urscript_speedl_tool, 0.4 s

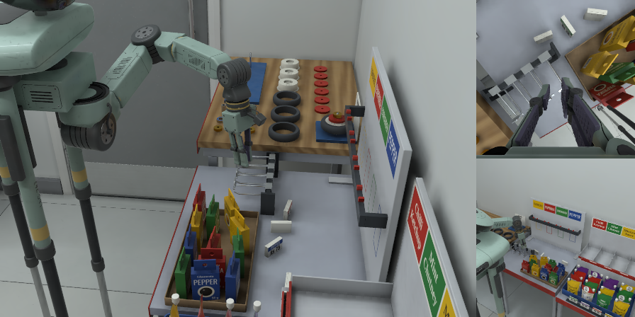R 17 758 1241, 12 99 -10, -64 0 -76, 20. Base. Camera 918, 0 52 85, 100 0 0

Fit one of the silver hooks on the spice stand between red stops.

speedl(in_tool([0.049, -0.006, 0.082, 0.21, 0.08, -1.13]), a=5)
rq_move(212)
set_base([0.000, 0.000, 0.000])
